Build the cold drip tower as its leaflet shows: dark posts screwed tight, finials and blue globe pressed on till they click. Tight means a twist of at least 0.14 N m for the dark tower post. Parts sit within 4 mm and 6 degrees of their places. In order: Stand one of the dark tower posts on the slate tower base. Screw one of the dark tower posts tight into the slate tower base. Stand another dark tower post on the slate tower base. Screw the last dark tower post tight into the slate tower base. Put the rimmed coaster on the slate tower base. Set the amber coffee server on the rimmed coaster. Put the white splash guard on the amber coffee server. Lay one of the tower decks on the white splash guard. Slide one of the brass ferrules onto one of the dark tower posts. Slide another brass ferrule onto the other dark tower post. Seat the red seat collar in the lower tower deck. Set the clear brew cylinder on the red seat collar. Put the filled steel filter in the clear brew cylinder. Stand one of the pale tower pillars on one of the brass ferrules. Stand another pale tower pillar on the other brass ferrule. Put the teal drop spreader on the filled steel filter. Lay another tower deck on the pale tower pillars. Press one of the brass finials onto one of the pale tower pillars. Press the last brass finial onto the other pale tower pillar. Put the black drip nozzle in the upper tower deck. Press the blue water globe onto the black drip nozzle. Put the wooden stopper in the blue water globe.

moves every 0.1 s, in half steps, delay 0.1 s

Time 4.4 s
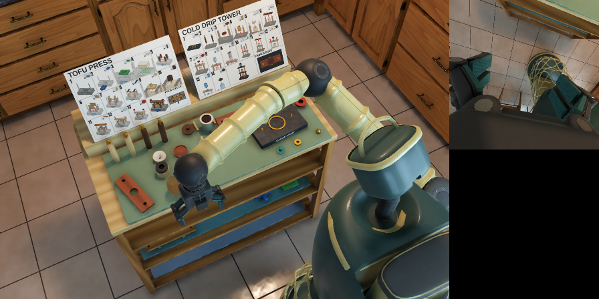C557 R466819406499600500591501542112e553772489

hold
R500496500
R500488500e500488500
R500478500e500478500
R500468500e500468500
R500460500e500462500
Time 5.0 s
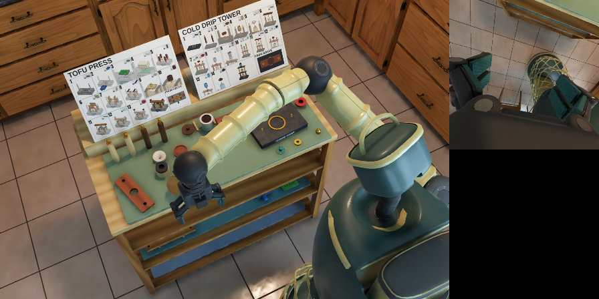C557 R465814406499600500591501542112e553768488

R500450500e502456499
R502452499e501456497
R502460499e500460500
R500458500e500460500
R500460500e500460500
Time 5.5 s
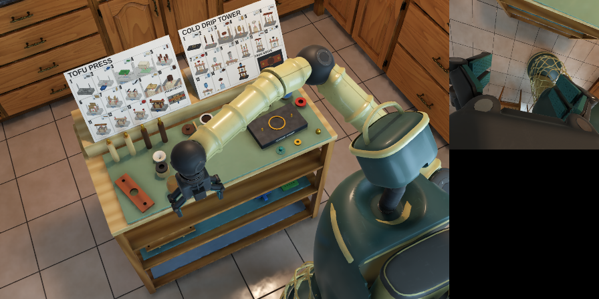C557 R466802406499600500591501541112e553756488

R500462500e500462500
R500462500e500462500
R500462500e500462500
R500460500e500460500
R500462500e500460500
